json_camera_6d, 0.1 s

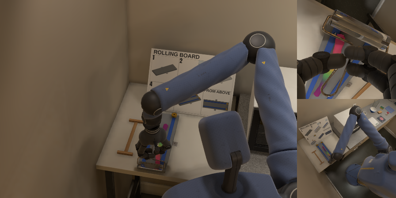R 21 233 1992, 3 64 77, -98 16 -9, 0, tips 0 -12 159, 15 6 159, -15 11 161. Base. Camera 1527, 0 -78 -63
{"arm": {"position": [0.021, 0.233, 1.992], "rotation": [0.184, 0.752, -0.633, -0.982, 0.160, -0.095], "gripper": 0.000, "thumb": [0.000, -0.012, 0.159], "index": [0.015, 0.006, 0.159], "middle": [-0.015, 0.011, 0.161]}, "base": [0.000, 0.000, 0.000]}

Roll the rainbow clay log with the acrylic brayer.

{"arm": {"position": [0.020, 0.235, 1.990], "rotation": [0.183, 0.746, -0.640, -0.983, 0.159, -0.096], "gripper": 0.000, "thumb": [0.000, -0.009, 0.157], "index": [0.015, 0.008, 0.161], "middle": [-0.015, 0.004, 0.157]}, "base": [0.000, 0.000, 0.000]}
